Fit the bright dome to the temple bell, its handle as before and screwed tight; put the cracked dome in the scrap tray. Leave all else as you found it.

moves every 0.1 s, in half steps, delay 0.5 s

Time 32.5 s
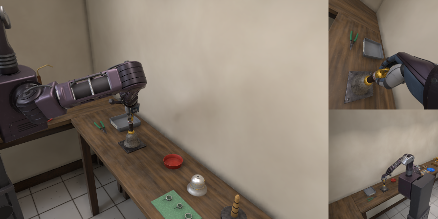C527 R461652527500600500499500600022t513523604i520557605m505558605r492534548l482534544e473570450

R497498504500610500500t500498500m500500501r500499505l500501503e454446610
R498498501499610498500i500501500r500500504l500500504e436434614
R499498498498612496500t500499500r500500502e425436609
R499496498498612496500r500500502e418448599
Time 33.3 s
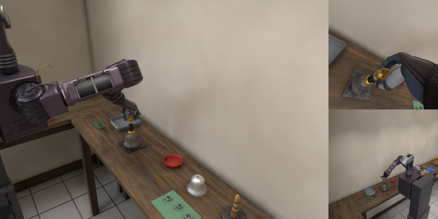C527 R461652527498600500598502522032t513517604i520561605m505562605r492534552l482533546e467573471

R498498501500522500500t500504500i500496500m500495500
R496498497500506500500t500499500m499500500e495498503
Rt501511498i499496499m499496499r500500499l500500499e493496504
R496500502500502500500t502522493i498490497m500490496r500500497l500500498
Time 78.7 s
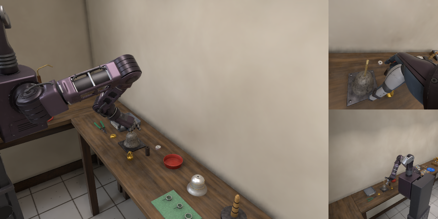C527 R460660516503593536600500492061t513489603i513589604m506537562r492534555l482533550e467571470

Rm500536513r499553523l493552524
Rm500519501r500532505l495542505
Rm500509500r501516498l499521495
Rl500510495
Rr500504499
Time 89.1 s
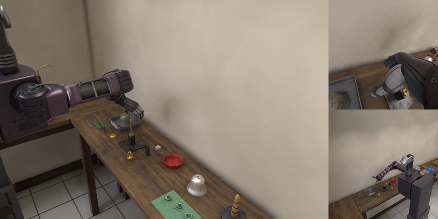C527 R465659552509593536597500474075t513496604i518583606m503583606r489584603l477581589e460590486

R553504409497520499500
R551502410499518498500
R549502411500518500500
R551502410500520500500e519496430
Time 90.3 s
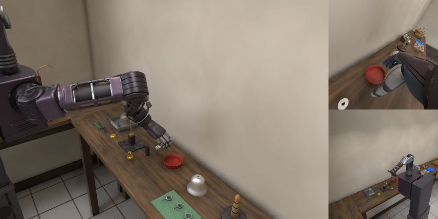C527 R501662492524593529576500435075t513496604i518583606m503583606r489584603l477581589e476578444

R551502410500520500500e486536427
R548506418499518498500e487528446
R543512434499514498500e492526466
R533518459499510498500e496524484
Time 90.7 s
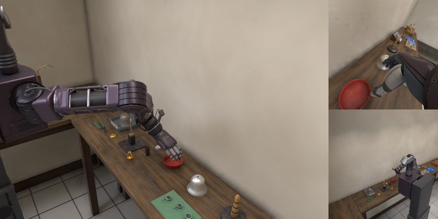C527 R513662472527593524566500425075t513496604i518583606m503583606r489584603l477581589e476580428

R521526480e502518504
R510522497e502514513
Re504506507
R499500503
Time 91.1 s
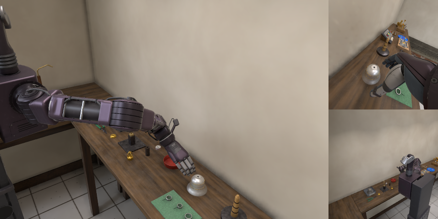C527 R525664452530593520555500416075t513496604i518583606m503583606r489584603l477581589e473587413

hold
hold
hold
hold
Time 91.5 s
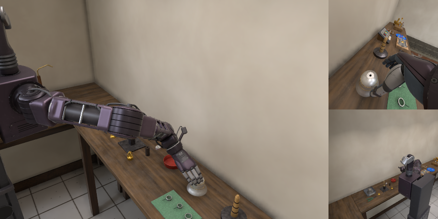C527 R530668447532593518551500414075t513496604i518583606m503583606r489584603l477581589e473591412

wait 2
R503508505
R508520507
R512534510500502500500e505522524
R515542513e504532527
R514544511e505536529
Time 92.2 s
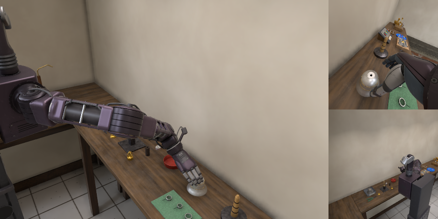C527 R531669447532593519551500414075t513496604i518583606m503583606r489584603l477581589e473591412

R511540508t500506500i500496500m500496500r500496500l500495502e503524528
R507526505e501514520
R503512505t500505500i500496500m500496500r500496500l500494502
R499504503500500500500t500505500i500496500m500496500r500496500l500495500
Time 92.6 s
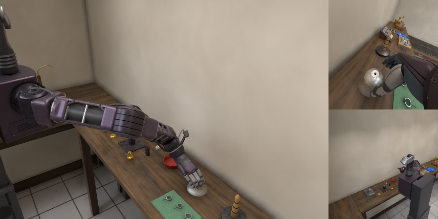C527 R533674448532593518550500414075t513496604i518583606m503583606r489584603l477581589e474594416

Rt500505500i500496500m500496500r500496500l500497500
Rt500505500i500496500m500496500r500496500l499499499
R498500501t500505500i500496500m500495500r500496500l499501499
Rt500505500i500496500m500495500r500496500l499502498
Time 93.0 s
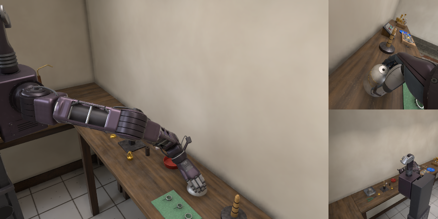C527 R536682450532593518550500414066t513501604i518579606m503579606r489580602l477575592e475599422

Rt499500500i500496500m500495500r500496500
Rt500506500i500498500m500498499r500495500
Rt501518498i500493500m500496499l500501499
R498500501t502530495i499487499m500493499
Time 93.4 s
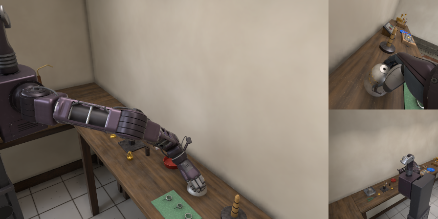C527 R536682450532593518550500414056t513506604i518574606m503574606r489575602l478568593e475600423

Rt502531494i499485499m500492499
Rt502530493i499483498m500489498r500497500l500498500
Ri500482498m500488498
R497498499
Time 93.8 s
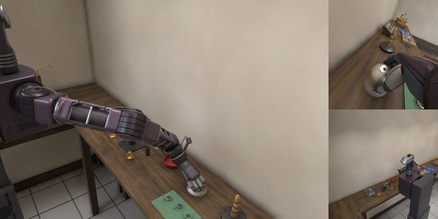C527 R536682450532593518550500414052t513507605i518572606m503572605r489570602l477570592e475600423

R497486499r500496499
R496468502
R488444513500496500500
R474428524500490500500
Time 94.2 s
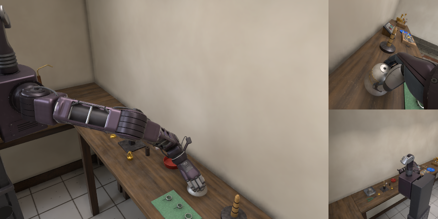C527 R536682450532593518551500414050t514511605i517572606m503573605r489567603l477569591e475600423

R454434543502484499500
R440450559500478500500t500530492m501488498
R432460570500476500500
R428464572500474500500
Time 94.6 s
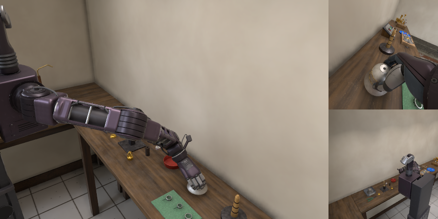C527 R535678451531593518551500414049t514511605i518572606m503573605r489566602l477568591e475598421

R428464572500474500500
R428464572500474500500
R428464572500474500500
R428464572500474500500e507448550
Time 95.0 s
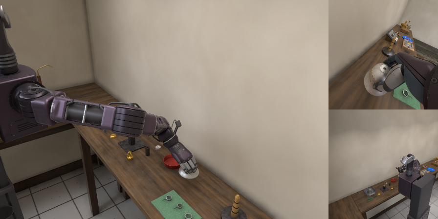C527 R525666461529593522562500421049t513510605i518572606m503573605r489566602l477568591e475592416

R428464572500474500500e504442558
R428464572501474502500e500450558
R430464571501474502500e497456557
R430464571500474500500e495462561
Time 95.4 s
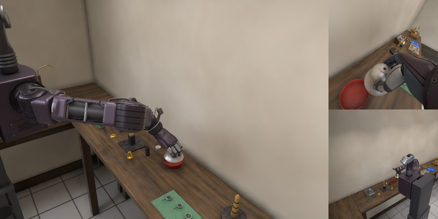C527 R510659476524593528576500435050t512510605i518572606m503573605r489566602l477568591e475590419

R430464571500474500500t503530493e488454566
R428464572500474500500e478438576
R428462570500474500500e470438575
R429462569500474500500e471454563
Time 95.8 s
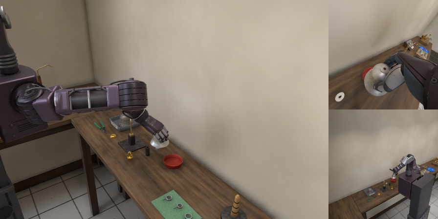C527 R495652492518593532587500451049t512510605i518572606m503573605r489566602l477568591e476579431

R431464568500474500500e468458561
R435468566500474500500e462458559
R445480555500480500500e469474549
R457498539501486502500e482496536
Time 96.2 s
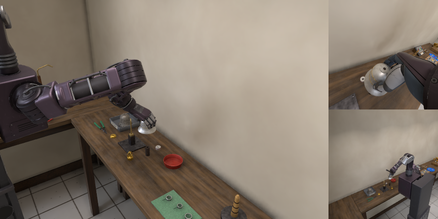C527 R480644508512593535595500469050t513510605i518572606m503573605r489566602l477568591e473568447

R476524523501492502500e496518529
R491548509500496500500e504536527
R496562502e508546525
R496560500e505546524
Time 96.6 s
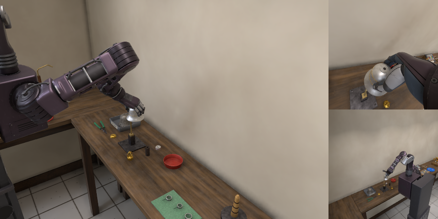C527 R466638522505593536599500487050t513510605i518572606m503572605r489566602l477568591e466558461

R496550500e504538518
R497534499e502526513
R497516499
hold
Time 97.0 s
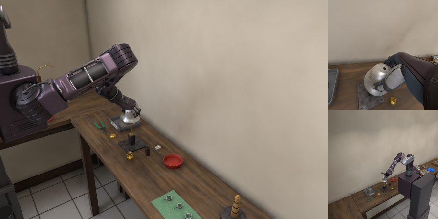C527 R461645527503593536600500492050t513510605i518572606m503572605r489566602l477568591e464561469

hold
hold
hold
hold
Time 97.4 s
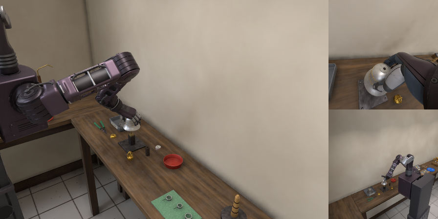C527 R461655527503593536600500492050t513510605i518572606m503572605r489566602l477568591e465570473

R495500498
R494502496
R495504498
R496506500
R497508499
R497508499
R497506499
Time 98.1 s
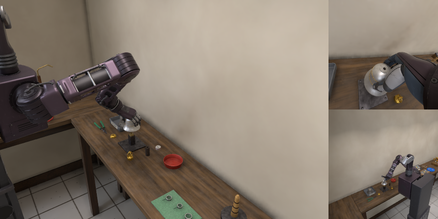C527 R461656527503593536600500492050t513510605i518572606m503572605r489566602l477568591e465570473

R497504499
R497502499
hold
hold
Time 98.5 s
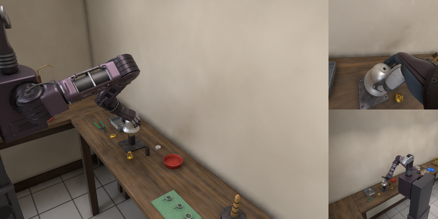C527 R461658527503593536600500492050t513510605i518572606m503572605r489566602l477568591e465572474

hold
R497508499
R497522499
R496536500
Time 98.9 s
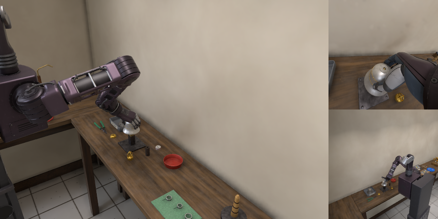C527 R461659526502593536600500492050t513510605i518572606m503572605r489566602l477568591e466573474

R496544502
R497548499
R497550499
R497544499
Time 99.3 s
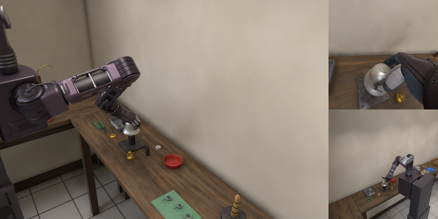C527 R461661526503593536600500492050t513510605i518572606m503572605r489566602l477568591e466574474

R497536499
R497524499
R496512500
R496504500
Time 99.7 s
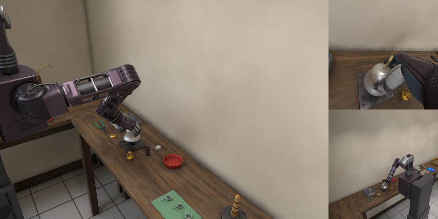C527 R461672526503593536600500492050t513510605i518572606m503572605r489566602l477568591e466582477

hold
hold
R497500499t501516498i500491500m500494500r500499500
Rt499500500i500499500m500499500r500501500
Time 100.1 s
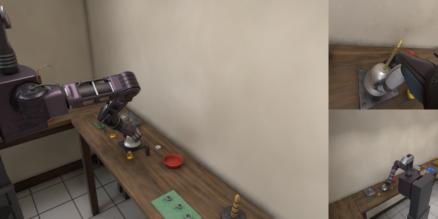C527 R461679527502593536600500492050t513510605i518572606m503572605r489566602l477568591e465590478

Rt500498500i500502500m500502500r500502500l500502500
Rt500496500i500504500m500504500r500504500l500504500
Rt500487499i500510500m500510500r500513500l500513498
Rt499487499i500510500m500510500r500513500
Rt499493500i500504500m500503500
Rt500499500i500498499
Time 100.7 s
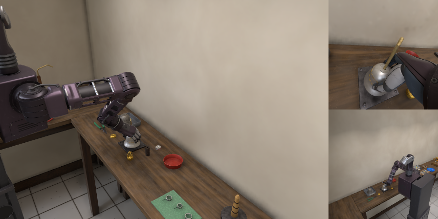C527 R461679526503593536600500492052t513508605i518573606m503573606r489566602l477568591e465590478

R498492496t500493499i500506499m500507500r500509500l500507496e498488501
R498478487t500493499
R496458475m500506499r500507500
R495436462
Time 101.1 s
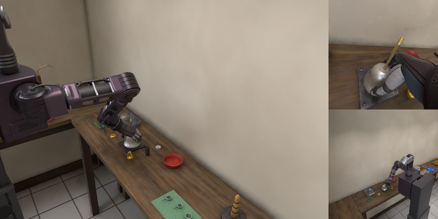C527 R461679526503593536600500492075t513496604i518584606m503583606r489579602l477581589e465590478

R496432460
R496450469
R496470482l499502499
R497488495
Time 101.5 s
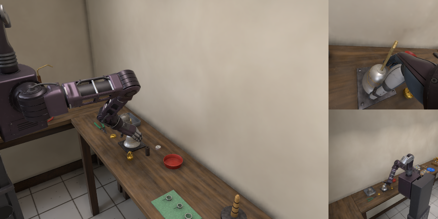C527 R461676525503593536600500492081t513490603i518588605m503589606r489588602l477585587e465588478

hold
R498500501
hold
Rm500499500
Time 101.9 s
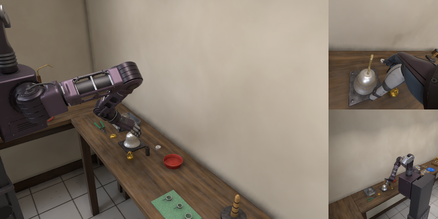C527 R460664517503593537600500492081t513489603i518588605m503589605r489590602l477586587e469578471

Ri498502499m500487500r500493501l500499501
Ri496501499m500461488r501468497l501483506
Ri496501499m501454471r502447476l505457499
Ri497502499m502466461r502455460l506448476
Rm502485470r501478460l504466460
Rr501496476l501490468
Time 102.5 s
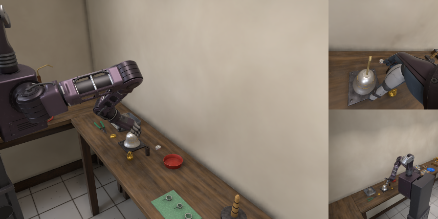C527 R460663517503593536600500492081t513489603i518588605m503589605r489590602l476588586e469576470

Rm500499495l500501485
Rr500501497
R496490500
R496478500l501500499
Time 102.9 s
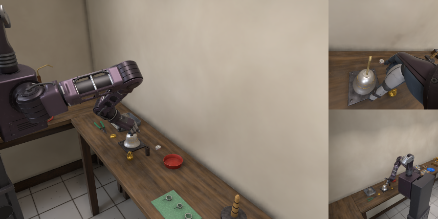C527 R460664517503593536600500492061t513489603i514586605m504541577r491537580l481543584e469576470

R488468508500496500500t500512501i500488501
R473460518500494500500e485466510
R452462529500490500500t500514500i500488500e471464532
R434470542499484498500t500512500i500490500e461468551
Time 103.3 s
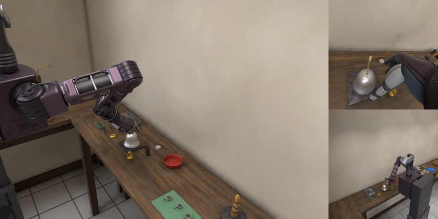C527 R460664517503593536600500492060t513489603i513587604m505537562r492533556l482533551e469576470

R425490551497482499500t500505500i500496500e456490564
R425516555498482501500t501515499i501486499m500500498r500500498l500500498e456516569
R436544556500484500500t500505500i500496500m501500500r501500500l500500499
R451568554500488500500t501516498i501485498m500500499r500500499l500500498
